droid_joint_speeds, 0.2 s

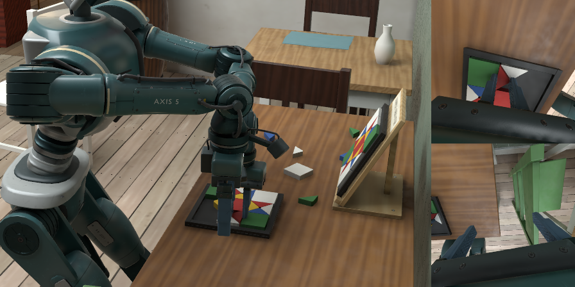R joints -14 112 16 106 110 -85 20, 386 -429 220, 0 0 -100, 0 -100 0, 110. L joints 80 -4 -95 81 -99 84 -13, 391 -111 38, 0 0 -100, -99 16 0, 24. Torso joints 362. Base. Camera 449 -1470 818, -7 91 -41, 100 9 2

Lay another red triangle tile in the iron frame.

[0.00, 0.00, 0.00, 0.00, 0.00, 0.00, 0.00, 0.00, -0.02, -0.01, -0.02, -0.02, -0.02, -0.02, 0.00, 0.83, 0.000, 0.000, 0.000, 0.00]
